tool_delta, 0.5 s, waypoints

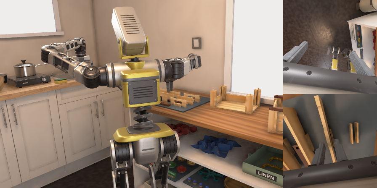R 192 451 1837, 0 100 0, 74 0 68, 25. L -400 258 1626, 0 100 0, 98 0 21, 110. Base. Camera 509, -1 25 97, 100 6 0

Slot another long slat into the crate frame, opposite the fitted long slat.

R500500507500500500475 B500500500
